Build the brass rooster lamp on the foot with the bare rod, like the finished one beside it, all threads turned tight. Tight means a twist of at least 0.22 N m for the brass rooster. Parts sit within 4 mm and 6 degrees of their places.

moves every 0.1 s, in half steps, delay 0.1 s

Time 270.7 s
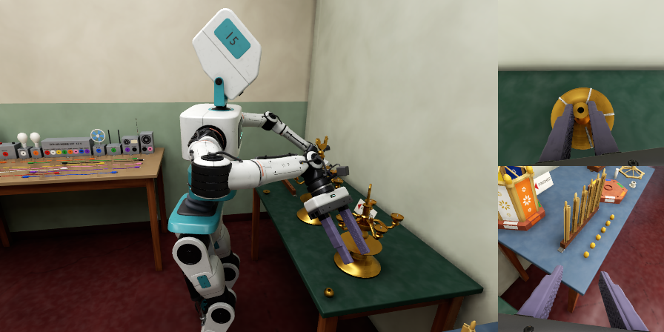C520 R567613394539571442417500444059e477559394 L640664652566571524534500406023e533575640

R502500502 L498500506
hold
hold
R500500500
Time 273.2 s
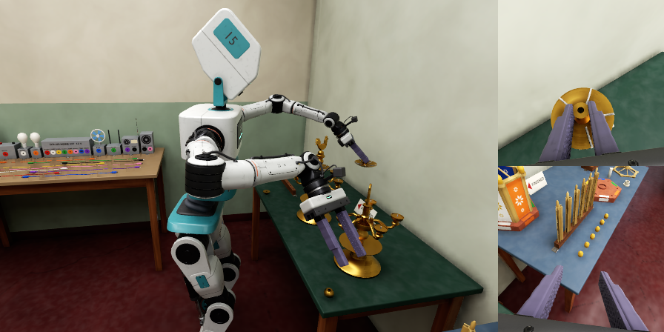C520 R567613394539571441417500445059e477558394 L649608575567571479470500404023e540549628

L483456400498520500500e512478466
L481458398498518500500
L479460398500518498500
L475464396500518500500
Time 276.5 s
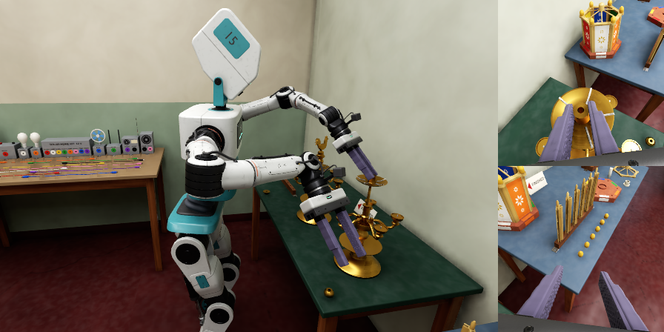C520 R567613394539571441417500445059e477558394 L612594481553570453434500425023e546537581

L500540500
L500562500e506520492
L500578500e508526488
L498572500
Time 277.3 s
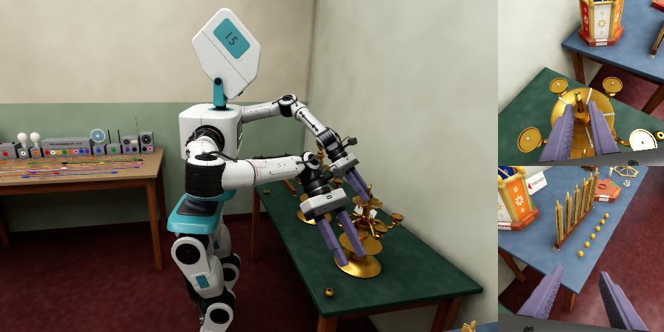C520 R567613394539571441417500445059e477558394 L612614481553570453434500425023e548545579

hold
hold
hold
hold
R502522520 L486480516502498500500
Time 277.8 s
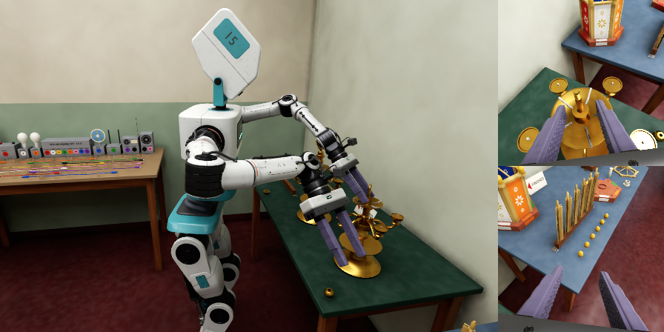C520 R567613394539571441417500445059e477558394 L612614481553570453434500425048e548545579

R506546542 L470458534502496502518
R508562560 L458446552502492502500
R507572570 L451448566502488504500e478436556
R505578576 L447450574504486504500
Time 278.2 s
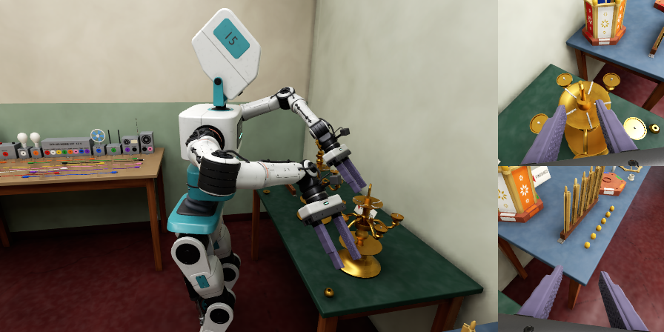C520 R568626406539571441417500445059e489558397 L604604491555572457438500421058e545534589

R505576576 L447456580504482506500
R503574578e586514541 L447462586504480506500
R503574578e586516547 L447466590504478508500
R501572580 L447470592506476508500
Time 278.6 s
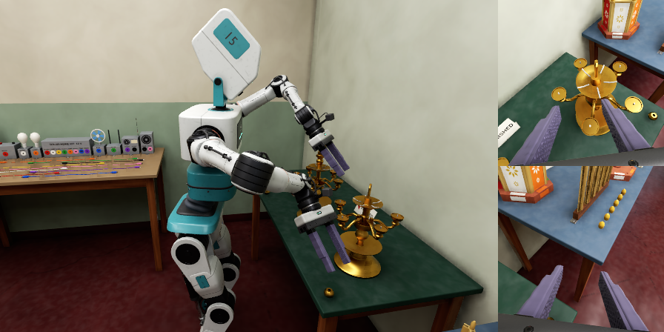C520 R569642423539571441417500445059e508561405 L592595509558575466450500413066e539523602

R499572580 L449476594506476508500
R499574576 L451482596504476508500
R499574570 L453484598504474510500e456476558
R500566552 L453488598504474510500e454480556
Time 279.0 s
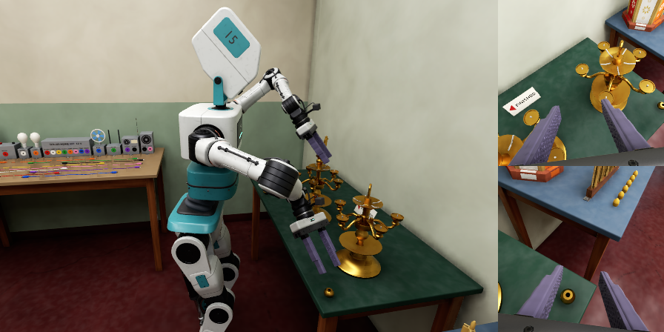C520 R569659439539571441416500445059e523571419 L582590530558578479466500406066e530516615

R500552530 L453490600504474510500e456488558
R500528514 L457494604504472510500e457496562
R500510506 L461500606504472508500e457502562
L469506606502472508500e457510564
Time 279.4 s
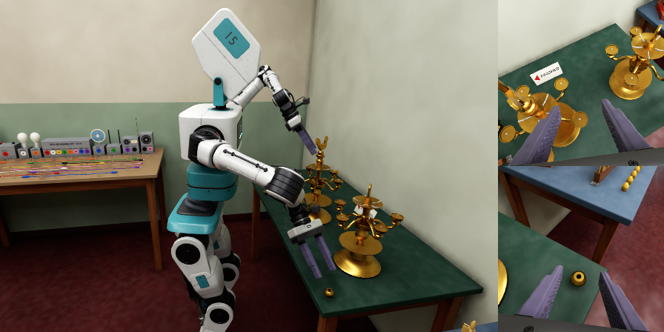C520 R569666444539571441417500445059e526576423 L573589551557582491485500401066e521515629

L477510608502470508500e457518564
L485514610502470508500e459528562
L491518610502470508500e461534562
L499520608500468506500e472550560
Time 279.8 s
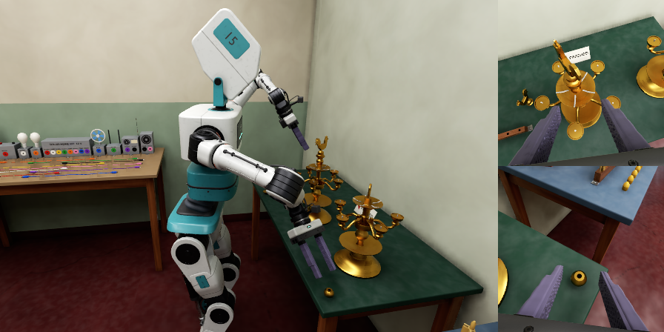C520 R569666444539571441417500445059e526576423 L569592575553585503507500400066e511521643

L507522608500468504500e476562558
L517526606502468504500
L521526604502470504500e480558542
L525524598502470502500e484560536
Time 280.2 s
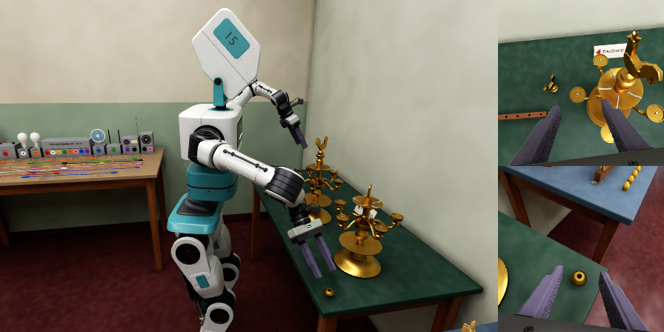C520 R569666444539571441417500445059e526576423 L572597598548586515529500404066e506535655

L527524592502470500500e486548526
L523520574502476500500e490536518
L518514552500484500500e494526510
L510506526500492500500e498516506
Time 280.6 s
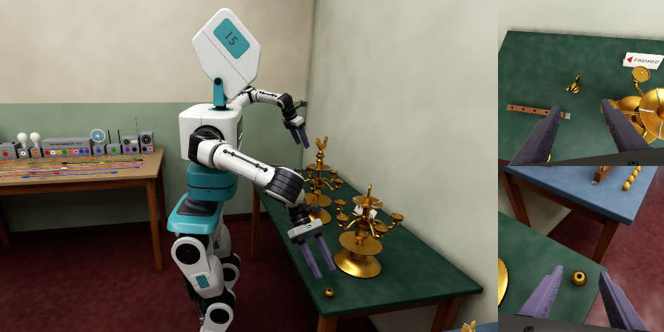C520 R569666444539571441417500445059e526576423 L577601614544587523546500411066e503544659

L504502508
hold
hold
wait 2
R504524492
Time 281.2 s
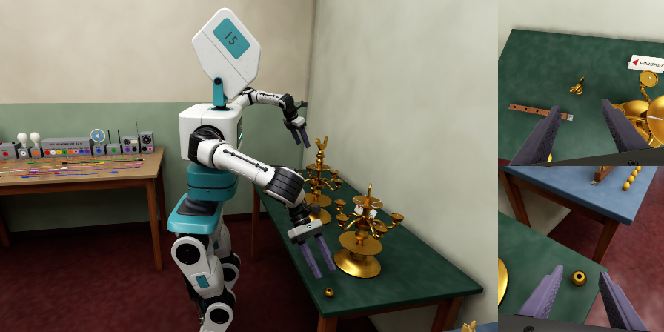C520 R569666444539571441417500445059e526576423 L577601615544587523547500412066e503545660

R510550484
R512562480e504528514
R512558482e502528512
R510546486e494532504
